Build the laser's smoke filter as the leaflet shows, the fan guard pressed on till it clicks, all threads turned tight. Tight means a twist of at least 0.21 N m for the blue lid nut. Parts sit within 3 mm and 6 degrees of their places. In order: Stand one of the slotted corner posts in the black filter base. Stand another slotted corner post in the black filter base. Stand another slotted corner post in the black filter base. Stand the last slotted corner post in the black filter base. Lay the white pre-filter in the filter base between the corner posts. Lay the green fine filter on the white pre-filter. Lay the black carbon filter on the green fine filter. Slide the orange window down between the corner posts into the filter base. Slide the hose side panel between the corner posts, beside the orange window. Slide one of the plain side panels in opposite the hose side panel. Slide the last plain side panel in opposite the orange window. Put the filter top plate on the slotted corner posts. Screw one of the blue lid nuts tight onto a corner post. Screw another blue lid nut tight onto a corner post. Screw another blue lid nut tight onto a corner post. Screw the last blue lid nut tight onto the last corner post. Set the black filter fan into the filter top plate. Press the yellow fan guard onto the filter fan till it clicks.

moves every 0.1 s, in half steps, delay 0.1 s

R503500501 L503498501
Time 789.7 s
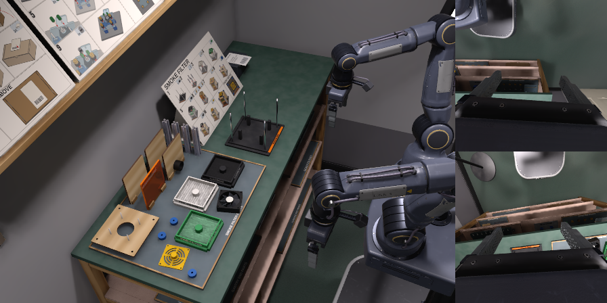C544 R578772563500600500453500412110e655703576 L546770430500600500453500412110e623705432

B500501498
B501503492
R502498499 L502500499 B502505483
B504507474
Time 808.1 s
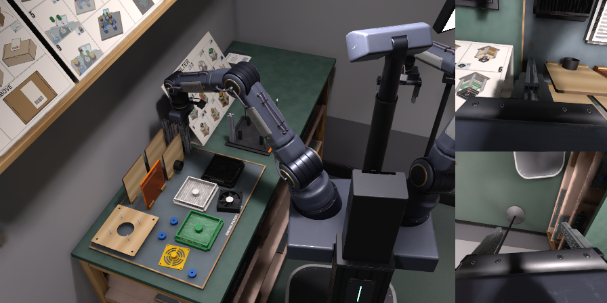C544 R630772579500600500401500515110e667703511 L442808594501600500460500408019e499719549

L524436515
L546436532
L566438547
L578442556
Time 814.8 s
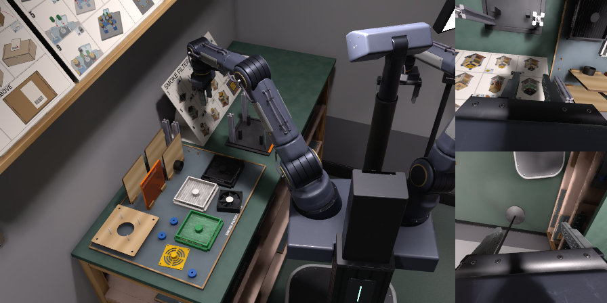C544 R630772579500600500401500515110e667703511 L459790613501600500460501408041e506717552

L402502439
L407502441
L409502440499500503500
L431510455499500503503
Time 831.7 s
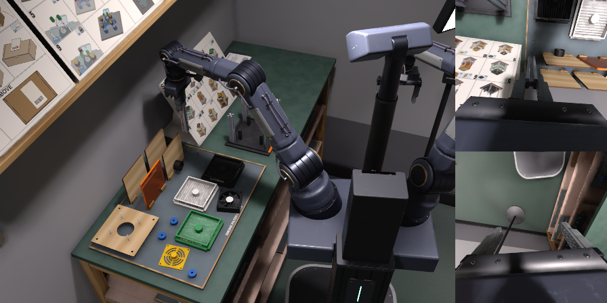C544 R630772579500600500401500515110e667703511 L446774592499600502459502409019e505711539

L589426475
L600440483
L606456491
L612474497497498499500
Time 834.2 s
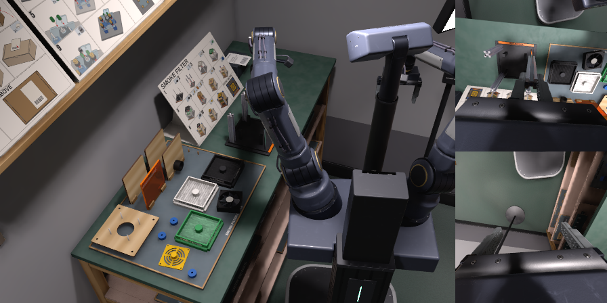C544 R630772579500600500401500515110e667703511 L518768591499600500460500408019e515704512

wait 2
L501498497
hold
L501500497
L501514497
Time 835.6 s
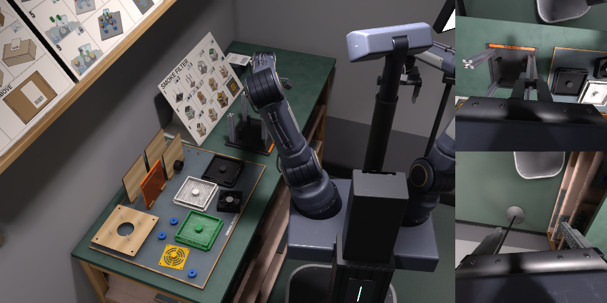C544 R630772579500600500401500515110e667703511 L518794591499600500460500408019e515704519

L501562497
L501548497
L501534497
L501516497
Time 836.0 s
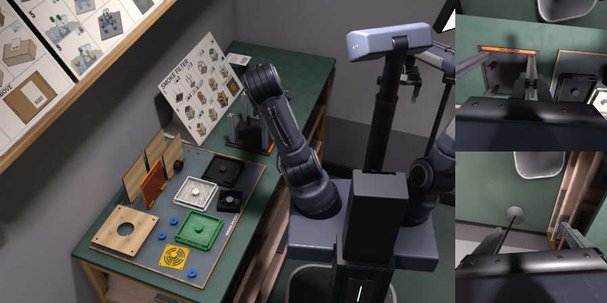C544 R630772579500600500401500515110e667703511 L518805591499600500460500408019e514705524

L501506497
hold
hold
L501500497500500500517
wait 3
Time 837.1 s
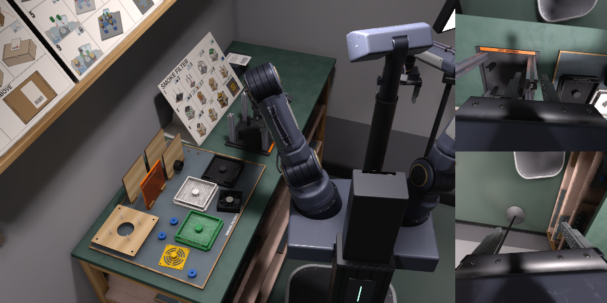C544 R630772579500600500401500515110e667703511 L518806591499600500460500408036e514705525

L501450497
L501436497
L493440490
L469466471
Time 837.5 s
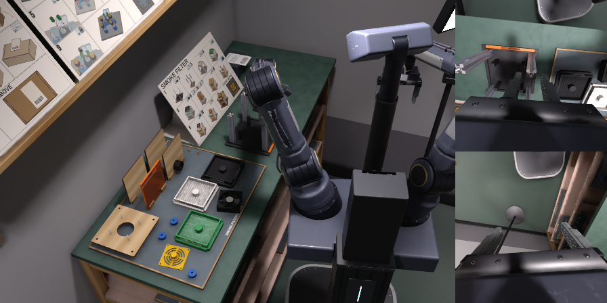C544 R630772579500600500401500515110e667703511 L517794590499600501460500408036e515704518

L446496450500500500503
L428516434
L423528428
L420532427
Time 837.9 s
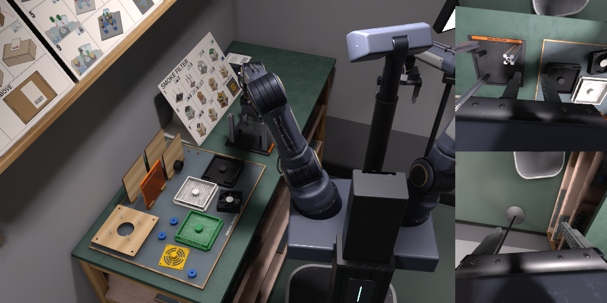C544 R630772579500600500401500515110e667703511 L503796579499600501460500408039e517704509

L423532428497500499500
L423530428
L423532428500500500503
L420532427
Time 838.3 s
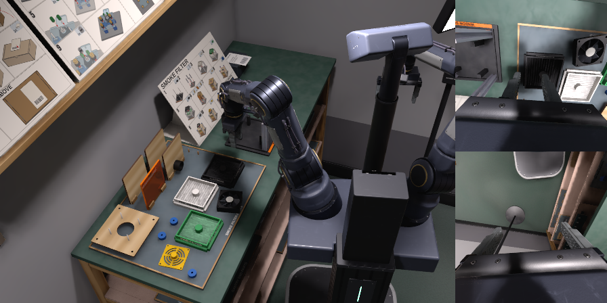C544 R630772579500600500401500515110e667703511 L487803564500600500460500408042e519703506

L420532427
L422530430
L421530429498500501500
L422530430
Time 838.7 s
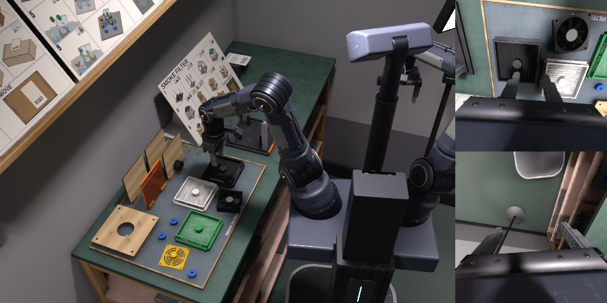C544 R630772579500600500401500515110e667703511 L470810550500600500460500408042e518703512

L421532429498500501504
L425530431
L438532443
L463536465
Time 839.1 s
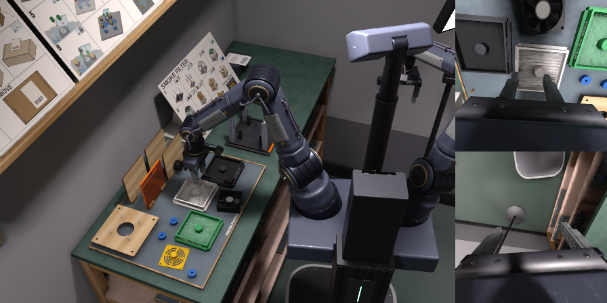C544 R630772579500600500401500515110e667703511 L453818535500600500460500408046e511706526

L485534485
L498518496
hold
L502498499
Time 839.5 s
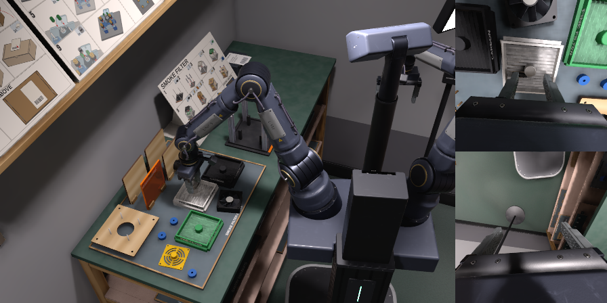C544 R630772579500600500401500515110e667703511 L452822535500600499460499408046e508708531

hold
hold
L503520501500498500496
L503540501
L502546499
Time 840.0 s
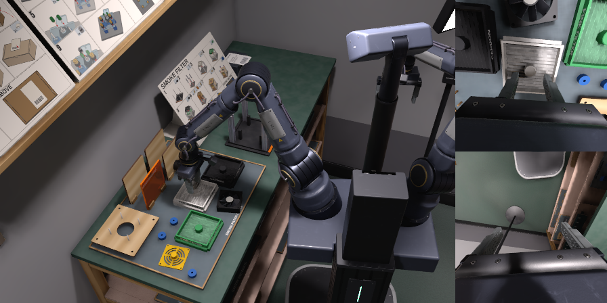C544 R630772579500600500401500515110e667703511 L452825535500600499461499408046e506710534

L501540497
L501522497
hold
hold
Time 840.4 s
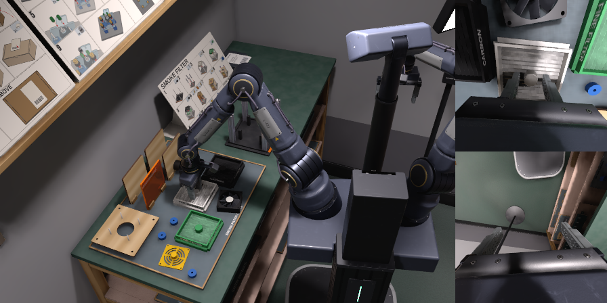C544 R630772579500600500401500515110e667703511 L452831535500600499461499408042e502713538

L504498498500500500460
L502500499500500500460
L501500497500500500472
hold
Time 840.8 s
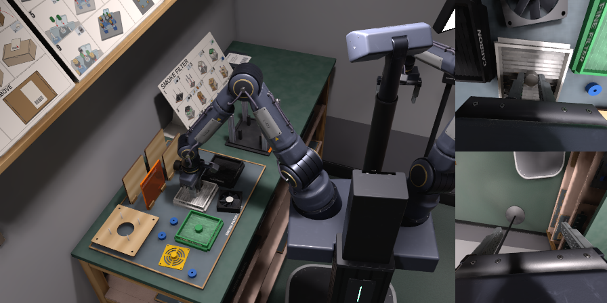C544 R630772579500600500401500515110e667703511 L452831535500600499460499408025e502713538

hold
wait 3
L502476499
L503450501500502500500
L506420506503504501500
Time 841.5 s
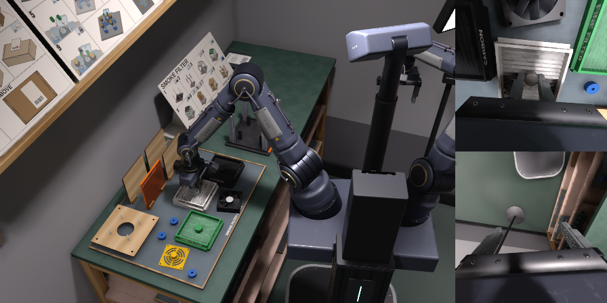C544 R630772579500600500401500515110e667703511 L452827535500600499460499408025e505710535

L511404512502508499500
L521396527500516500500
L531404540500524500500
L539422552500530500500
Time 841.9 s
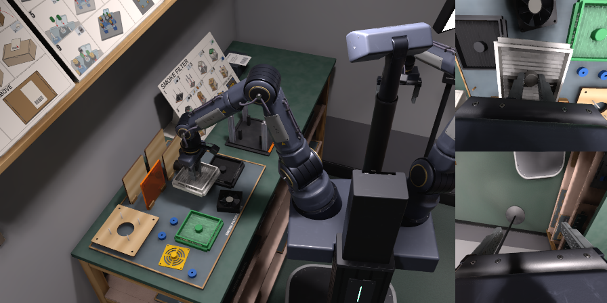C544 R630772579500600500401500515110e667703511 L456807540500600500450500413025e516703517

L544436561499536498500
L546454564499538498500
L546468564500536500500
L548478565502536499500
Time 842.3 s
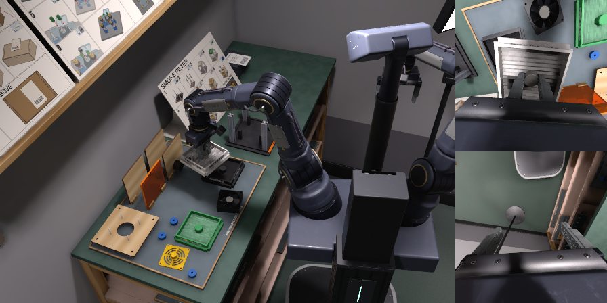C544 R630772579500600500401500515110e667703511 L465797553500600499430499429025e519703508

L548482565502536499500
L546486561500536500500
L547486563500538500500
L546486564502538499500
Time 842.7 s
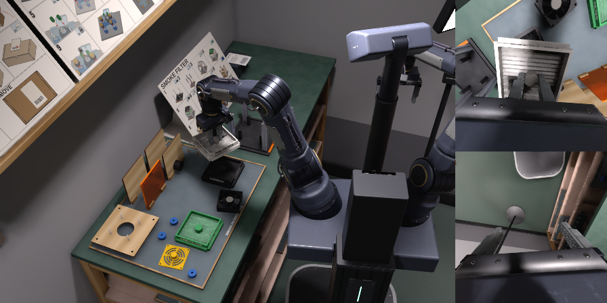C544 R630772579500600500401500515110e667703511 L475793566500600499414499450025e517703509

L546486564502536499500
L545486562500536500500
L545484562500536500500
L546486561500536500500
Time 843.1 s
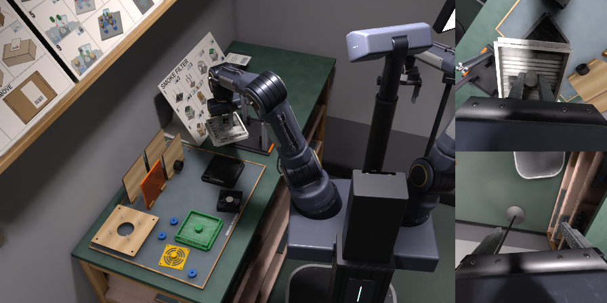C544 R630772579500600500401500515110e667703511 L485791580500600499403499475025e515704514

L546486561502536499500
L546486561502536499500
L545484562500536500500
L545486562500536500500
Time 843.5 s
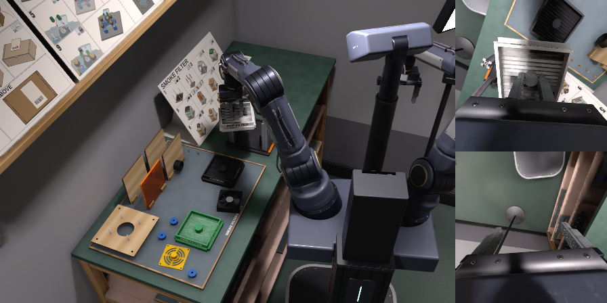C544 R630772579500600500401500515110e667703511 L494788593500600500400500501025e514704522

L546486561500536500500
L547486563502536499500
L545488560502536499500
L541504555500534500500
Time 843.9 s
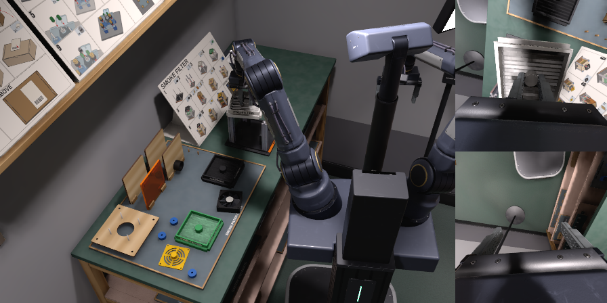C544 R630772579500600500401500515110e667703511 L504786607500600500404500527025e515705532

L534524547500528500500
L522538529500516500500
L509540509502506499500
L501526497
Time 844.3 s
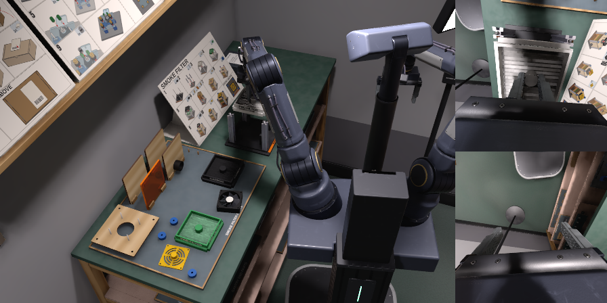C544 R630772579500600500401500515110e667703511 L509792614500600499408500540025e516707540

hold
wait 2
L502500499
L500504500
L499506498
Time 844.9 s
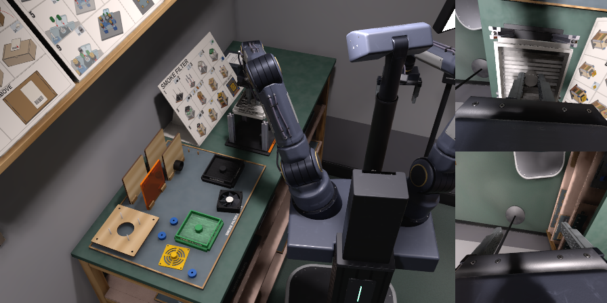C544 R630772579500600500401500515110e667703511 L509794614500600500408500540025e516707541

L499508498
L501510497
L501510497
L501506497
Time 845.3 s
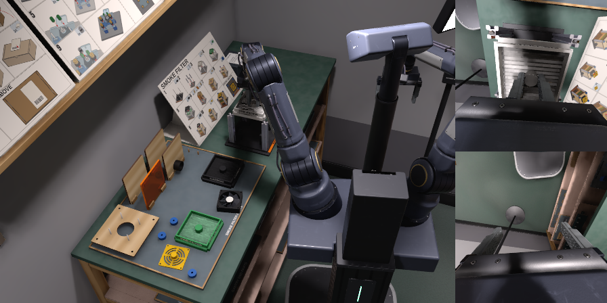C544 R630772579500600500401500515110e667703511 L509796614500600500408500540025e516708542

hold
hold
L501518497
L501538497
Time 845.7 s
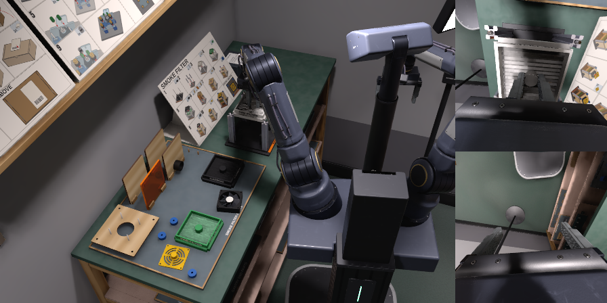C544 R630772579500600500401500515110e667703511 L509797614500600500408500540025e516708542

L501554497
L501558497
L501560497
L501558497
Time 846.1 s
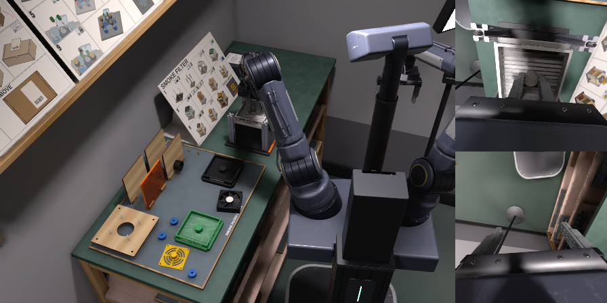C544 R630772579500600500401500515110e667703511 L509809614500600500408500540025e515710548

L501544497
L501530497
L501514497
hold
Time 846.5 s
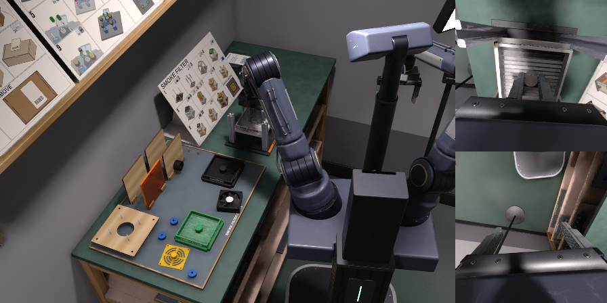C544 R630772579500600500401500515110e667703511 L509818614500600500408500540025e515712551

hold
L501500497500500500515
hold
hold
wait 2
